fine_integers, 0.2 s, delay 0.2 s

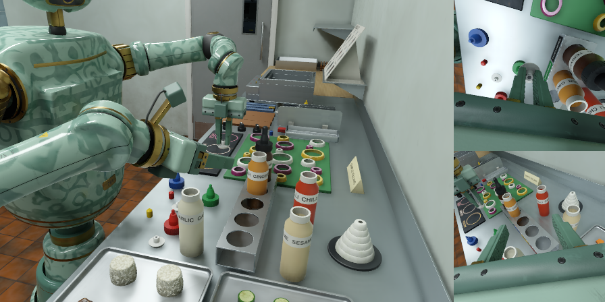R 495 -180 1145, 45 80 -41, 87 -49 0, 72. L 432 142 1048, -1 0 -100, 100 1 -1, 13. Base. Camera 659 -699 1387, -23 89 -39, 97 26 2
49542,-17968,114494,-19491,-11330,-12621,7211,43180,14194,104775,-22031,-22335,119,1312,0,0,0

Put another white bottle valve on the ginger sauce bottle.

49554,-17992,114511,-19482,-11328,-12619,7211,50254,10764,108034,-18348,-25557,100,962,25,-6,0
